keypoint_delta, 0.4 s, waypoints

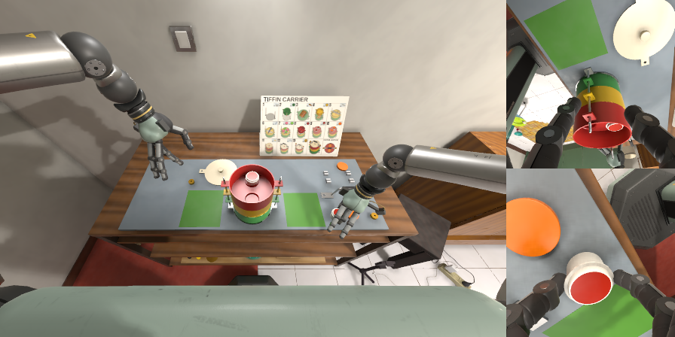R 343 655 276, -19 97 -12, -48 -20 -85, 44, tips 0 -32 145, 23 94 136, 0 30 147, -23 94 136. L -237 416 379, 36 93 -10, 42 -6 90, 45, tips 0 44 145, 23 -92 137, 0 -18 157, -23 -92 137. Base. Head 0 52. Camera 699, 0 79 61, 100 0 0

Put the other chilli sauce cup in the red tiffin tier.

R495470500493497488507503512t500503499i500498501m500495499r500498501 L499500500502500503498501495t500500500i500500500m500500500r500500501 B499500500 E501500
